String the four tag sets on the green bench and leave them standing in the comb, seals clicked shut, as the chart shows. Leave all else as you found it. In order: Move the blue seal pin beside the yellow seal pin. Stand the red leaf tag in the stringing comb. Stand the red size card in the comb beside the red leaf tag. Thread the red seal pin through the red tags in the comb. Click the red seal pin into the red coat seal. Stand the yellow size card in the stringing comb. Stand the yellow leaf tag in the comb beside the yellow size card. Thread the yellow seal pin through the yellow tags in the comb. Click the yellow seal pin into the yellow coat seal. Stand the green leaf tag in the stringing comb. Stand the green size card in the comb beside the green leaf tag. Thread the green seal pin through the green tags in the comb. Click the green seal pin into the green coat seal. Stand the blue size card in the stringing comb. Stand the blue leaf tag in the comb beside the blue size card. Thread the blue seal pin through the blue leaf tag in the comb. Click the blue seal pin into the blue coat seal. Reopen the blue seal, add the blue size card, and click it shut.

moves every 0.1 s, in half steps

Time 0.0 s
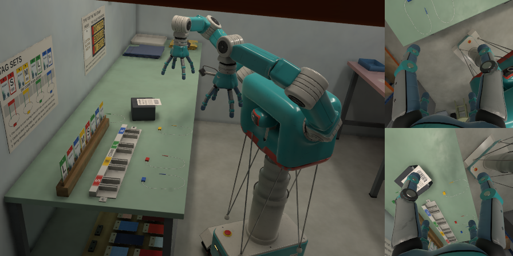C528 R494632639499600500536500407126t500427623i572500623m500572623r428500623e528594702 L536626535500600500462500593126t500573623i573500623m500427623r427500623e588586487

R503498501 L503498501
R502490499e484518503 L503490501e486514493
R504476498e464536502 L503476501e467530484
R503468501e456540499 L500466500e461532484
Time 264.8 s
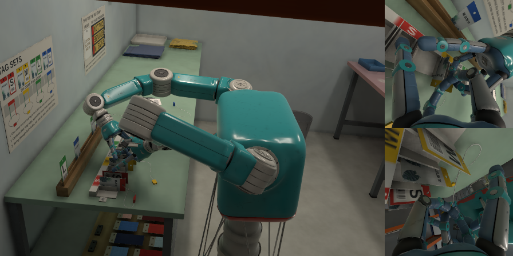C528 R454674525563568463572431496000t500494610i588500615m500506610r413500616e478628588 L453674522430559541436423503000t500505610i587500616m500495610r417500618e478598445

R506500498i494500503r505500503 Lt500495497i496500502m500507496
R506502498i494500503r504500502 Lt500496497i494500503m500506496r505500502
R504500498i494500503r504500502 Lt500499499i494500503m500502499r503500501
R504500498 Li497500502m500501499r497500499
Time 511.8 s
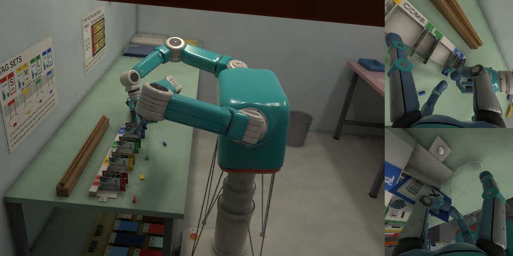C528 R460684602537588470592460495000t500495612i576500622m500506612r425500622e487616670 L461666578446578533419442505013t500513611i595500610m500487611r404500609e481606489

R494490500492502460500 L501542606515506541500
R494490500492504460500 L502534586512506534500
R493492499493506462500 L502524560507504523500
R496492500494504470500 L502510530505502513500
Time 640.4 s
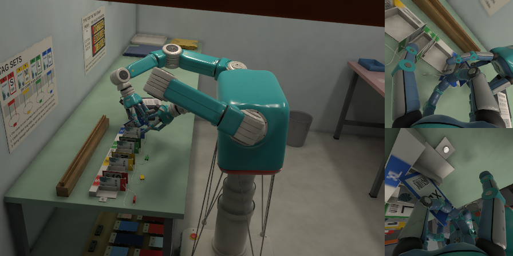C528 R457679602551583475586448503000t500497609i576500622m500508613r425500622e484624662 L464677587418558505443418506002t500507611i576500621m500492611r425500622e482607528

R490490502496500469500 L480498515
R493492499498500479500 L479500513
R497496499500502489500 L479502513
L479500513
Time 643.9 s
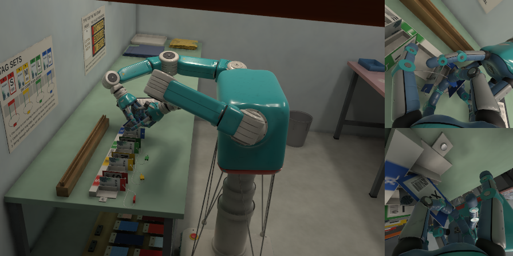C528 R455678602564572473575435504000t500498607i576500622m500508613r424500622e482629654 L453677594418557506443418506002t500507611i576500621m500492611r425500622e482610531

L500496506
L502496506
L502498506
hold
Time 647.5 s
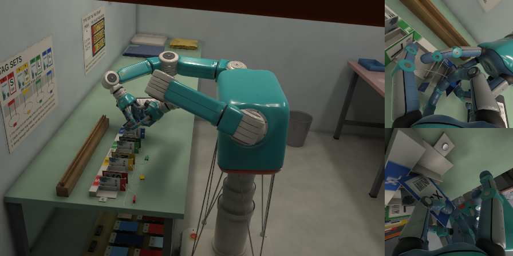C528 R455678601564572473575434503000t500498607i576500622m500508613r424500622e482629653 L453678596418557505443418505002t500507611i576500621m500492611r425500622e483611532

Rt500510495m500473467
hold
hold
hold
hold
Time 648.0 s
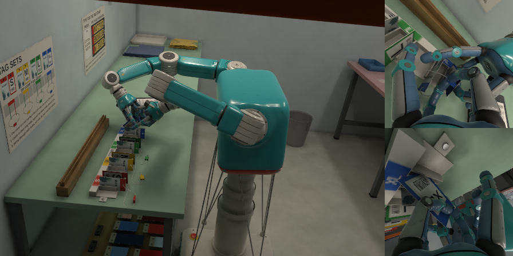C528 R455678601564572473575434503000t500498608i576500622m500508613r424500622e482629653 L453678596418557505443418505002t500507611i576500621m500492611r425500622e483611532

hold
hold
R504496490
hold
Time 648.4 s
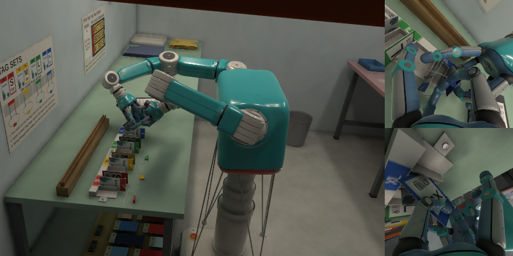C528 R455678601564572473575434503000t500498608i576500622m500508613r424500622e482629654 L453678596418557505443418505002t500507611i576500621m500492611r425500622e483611532

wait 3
R503496492
R504496494 L504496505
R505496496 L503496503
R504496498t500510494m500473465 L504496500
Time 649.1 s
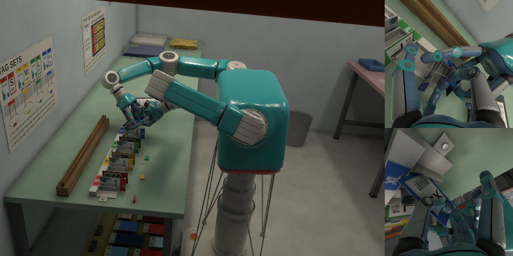C528 R455678602564572473576435503000t500498608i576500622m500508613r424500622e482629654 L453678596418557505443418505002t500507611i576500621m500492611r425500622e483611532

R504498500 L504496498
R503498501500498500500
L501498497
R503498501
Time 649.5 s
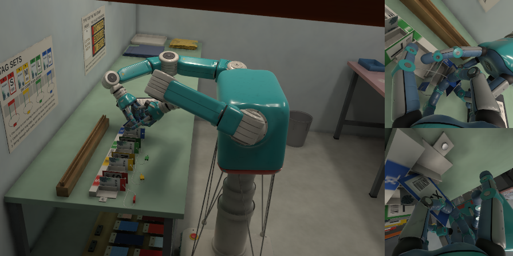C528 R455678602564572474575434504000t500498608i576500622m500508613r424500622e482629654 L453678596418557506443418506002t500507611i576500621m500492611r425500622e483611532

hold
hold
hold
Rt500507497m500476472r501500500
Rt500503500m500479478
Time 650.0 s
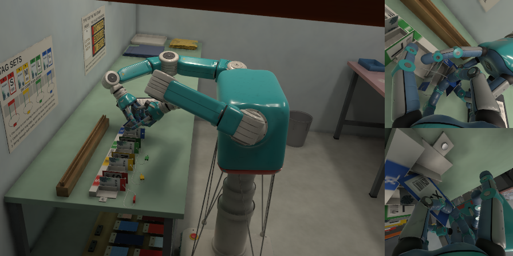C528 R455678602564572474575434504000t500498609i576500622m500508613r425500622e482629654 L453678596418557506443418506002t500507611i576500621m500492611r425500622e483611532

Rt500501502m500482483
Rt500501501m500485486
Rm500489491
Rt500504497m500493494r499500500
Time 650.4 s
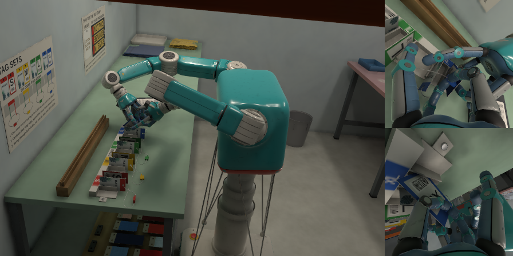C528 R455678602564572474575434504000t500494613i576500622m500506611r425500622e482629654 L453678596418557506443418506002t500507611i576500621m500492611r425500622e483611532

Rt500504497i501500499m500494496r497500499
Ri503500498m500495497r495500498
Rt500503498i505500497m500495497r494500497
Ri507500496m500495497r494500496
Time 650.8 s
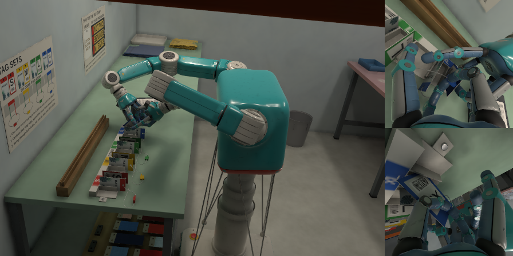C528 R455678602564572474575434504000t500494612i577500621m500507612r422500621e482629654 L453678596418557506443418506002t500507611i576500621m500492611r425500622e483611532

Ri507500496m500495497r494500496
Ri506500497m500496497r494500497
Ri505500497r495500497
R501498502t500503497m500496497r497500498
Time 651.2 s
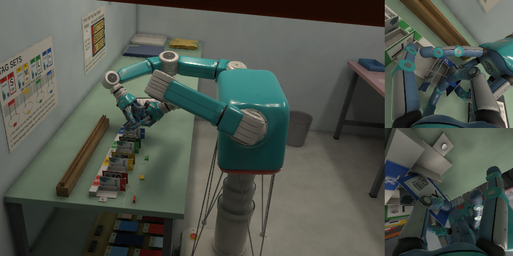C528 R455678602564572474575434504000t500494612i585500617m500508612r414500617e482629654 L453678596418557506443418506002t500507611i576500621m500492611r425500622e483611532

Ri502500498m500496498r496500497
R503496503i502500498r494500496 L502496499
R503496503
hold
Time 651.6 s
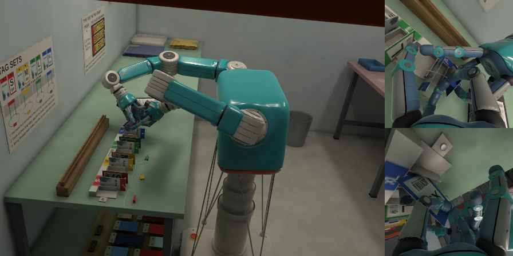C528 R455678602564572474575434504000t500495611i588500615m500508613r410500614e482629654 L453677596418557506443418506002t500507611i576500621m500492611r425500622e483611532

R501498502i501500499m500496498
Ri501500500
Lt500485486m500525473
hold
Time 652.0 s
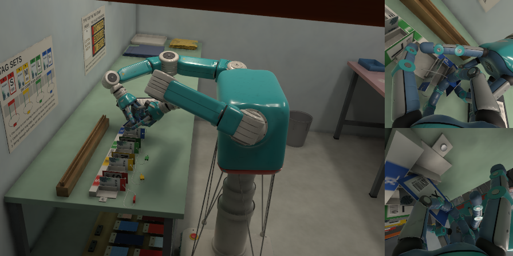C528 R455678602564572474575434504000t500495611i590500614m500508613r408500612e482629654 L453677596418557506443418506002t500507611i576500621m500492611r425500622e483611532

hold
hold
R502498499
R501498497t500506495m500492495 Lt500486487m500523475
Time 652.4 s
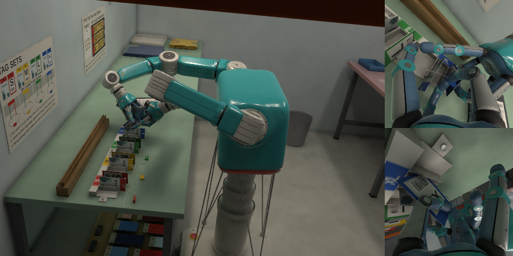C528 R455678602564572474575434504000t500495611i589500614m500508613r408500612e482629654 L453677596418557506443418506002t500507611i576500621m500492611r425500622e483611532

R503498497t500510492i498500501m500486490r502500501 Lt500487488m500522477
R503496497t500513488i496500503m500480483r504500503 Lt500487489m500521478
R501496497t500512489i494500504r505500504 L502496504t500488490m500521480
R502496495t500511490i494500504r506500504 L502496506m500520480
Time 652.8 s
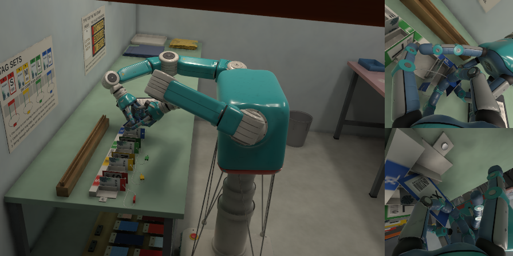C528 R455678602564572474575434504000t500498608i586500616m500508612r411500614e482629654 L453677596418557505443418506002t500507611i576500621m500492611r425500622e483611532

Rt500510492i495500503r506500504 L503498507
R501496493i496500502r504500502 L504498509m500520481
Rt500509493i496500502r504500502 L504498509t500489491
R502496490i496500502r504500502 L504498509
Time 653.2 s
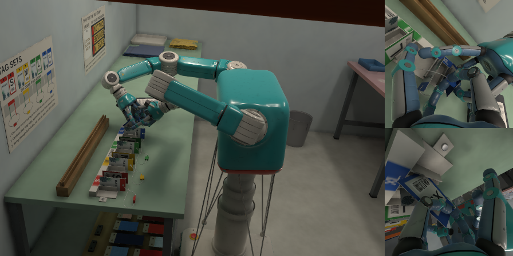C528 R455678602564572474575434503000t500498608i581500619m500508613r417500618e482629653 L453677596418557505443418505002t500507611i576500621m500492611r425500622e483611533

Ri496500502r505500503 L504498509
hold
Ri497500501r504500502
hold
hold
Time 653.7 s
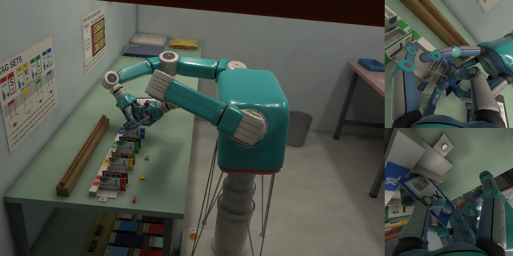C528 R455678602564572474575434503000t500498608i575500622m500508613r423500622e482629653 L453677596418557505443418505002t500508611i576500621m500492611r425500622e483611533

R504496494 L504498505
R505496496 L503498503
R504496498m500479482r501500500 L504498498
R503496501 L503498497
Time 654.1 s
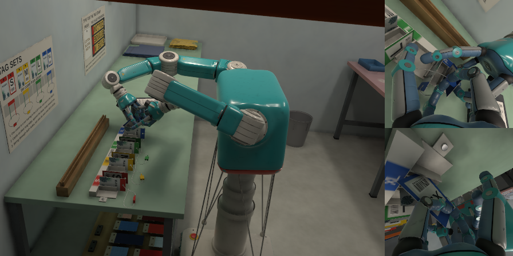C528 R455678602564572474575434504000t500498608i575500622m500508613r424500622e482629654 L453677596418557506443418505002t500508611i576500621m500492611r425500622e483611532

hold
Rt500507495m500483487
Rt500502498m500494496
Rt500499500m500501500
Rt500498500m500502500
Rt500497500m500503499 Lm500519482
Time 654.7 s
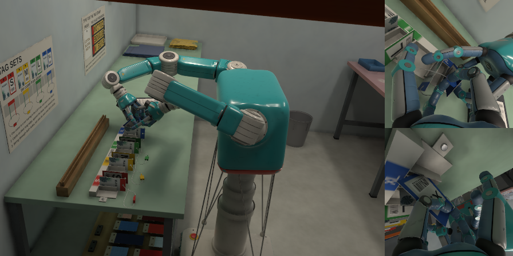C528 R455678602564572474575434504001t500496609i575500622m500510614r425500622e482629654 L453678596418557506443418506002t500508611i576500621m500492611r425500622e483611532

Rt500496500m500504499 L502496499
Rt500493501i510500495m500504498r491500495
Rt500493502i512500494m500502499r488500494
Ri512500493r485500491
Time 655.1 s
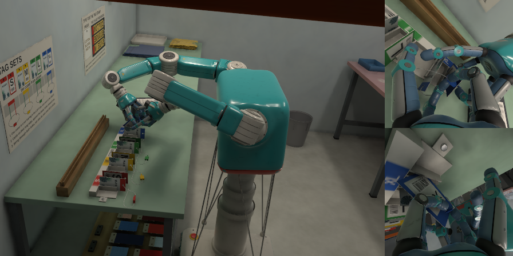C528 R455678602564572474575434504011t500489610i584500617m500513612r416500618e482629654 L453678596418557506443418506002t500508611i576500621m500492611r425500622e483611532

Rt500497502i511500492m500500499r487500491
Ri509500493r491500493
R503496501i508500494m500499499r494500495
R504496505t500499501
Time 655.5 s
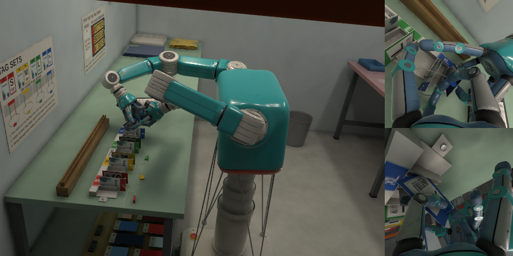C528 R455678602564572474575434504012t500487611i595500610m500513611r406500610e482629654 L453678596418557506443418506002t500508611i576500621m500492611r425500622e483611532

Rr498500498
hold
hold
hold
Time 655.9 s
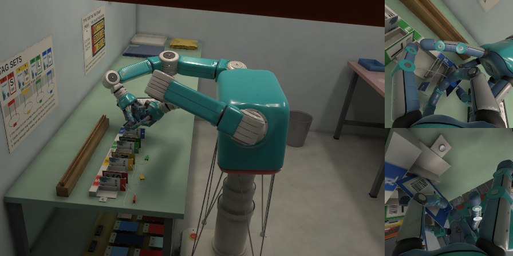C528 R455678603564572474575434504012t500487612i596500609m500513611r404500608e482629655 L453677596418557506443418506002t500508611i576500621m500492611r425500622e483611532

hold
Rt500501499
hold
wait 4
R504496498
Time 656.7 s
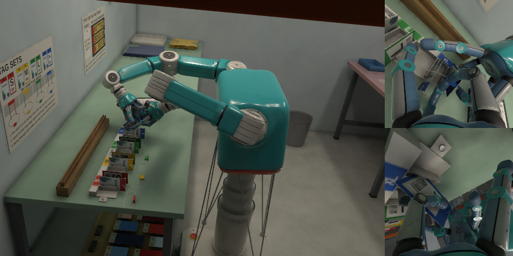C528 R456678603564572474575434504011t500488611i596500609m500513611r404500608e482629655 L453678596418557506443418506002t500508611i576500621m500492611r425500622e483611532

R504494500t500504500m500496500
R504494500m500495500
Rt500504500
Rt500504500m500495500
Rt500501500m500495500
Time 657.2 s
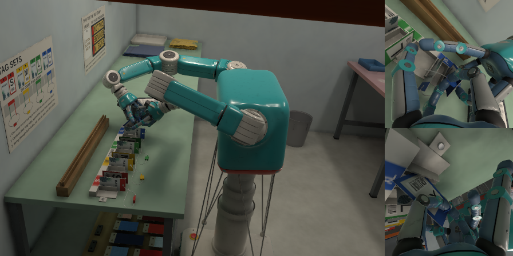C528 R456677603564572474575434504002t500492611i596500609m500508611r404500608e482628656 L453677596418557506443418506002t500508611i576500621m500492611r425500622e483611532

Rt500499500m500495500
Rt500502498m500497497
Rt500505497i498500502m500495495r502500502
Rt500506496i494500505m500494494r504500503
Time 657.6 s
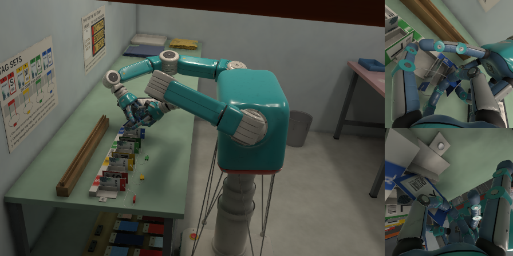C528 R456677603564572474575434504000t500492611i596500609m500506611r404500609e482628656 L453677596418557506443418506002t500508611i576500621m500492611r425500622e483611532

Ri493500505r505500504
Rt500505497i494500505r505500504
Ri495500504r505500504
Ri494500504r505500504
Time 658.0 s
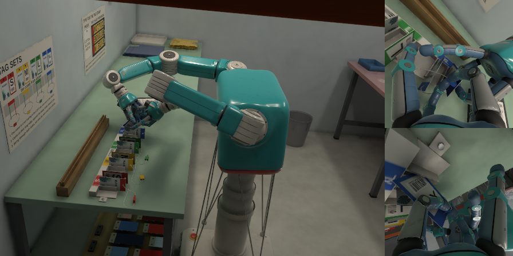C528 R456677603564572474575434504000t500493610i589500615m500506610r411500614e482628656 L453677596418557506443418505002t500508611i576500621m500492611r425500622e483611532

Ri495500503r506500504
Rr506500504
Ri496500502r506500503
Ri495500503r506500503
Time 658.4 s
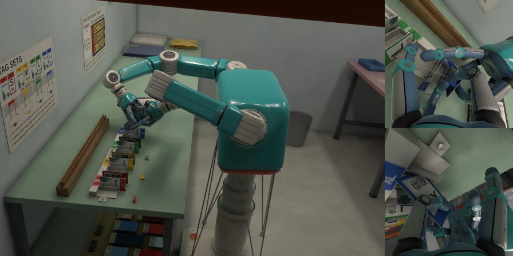C528 R456677603564572474575434504000t500493611i584500618m500506610r416500617e482629656 L453677596418557506443418505002t500508612i576500621m500492611r425500622e483611532

Ri494500503r506500503
hold
hold
Ri497500501r503500502
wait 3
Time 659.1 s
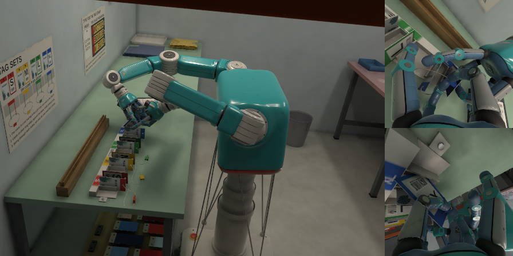C528 R456677603564572474575434504000t500493611i575500622m500506610r424500622e482628656 L453677596418557506443418505002t500508612i576500621m500492611r425500622e483611532

hold
hold
hold
hold
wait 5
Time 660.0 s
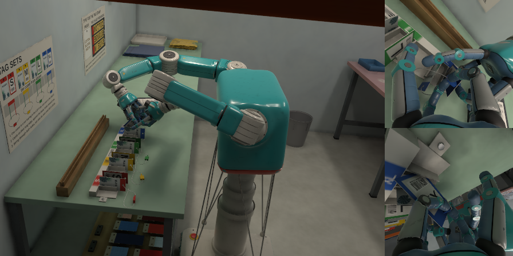C528 R456677603564572474575434504000t500493611i575500622m500506610r424500622e482628656 L453677596418557506443418505002t500508612i576500621m500492611r425500622e483611532

Rt500507495i501500500m500491494
Rt500508494m500489492
Rt500509493
Rt500508494i499500500m500488491 Lt500488489m500518483
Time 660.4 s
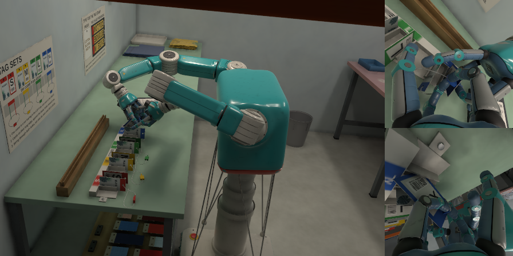C528 R456678603564572474575434504000t500495610i576500622m500504609r424500622e482629656 L453677596418557506443418505002t500508612i576500621m500492611r425500622e483611532

Rt500505497m500492495r501500500
Rt500503498m500496497
Rt500503498m500495497
hold
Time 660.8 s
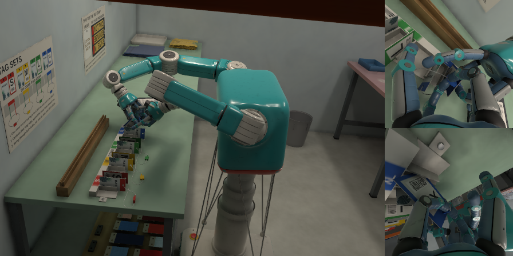C528 R456677603564572474575434504000t500495610i575500622m500504610r425500622e482629656 L453677596418557506443418505002t500508611i576500621m500492611r425500622e483611532

R499494498r499500500 L503498501
hold
R500496496t500504497m500494496 L502498504
Rt500505496m500493495
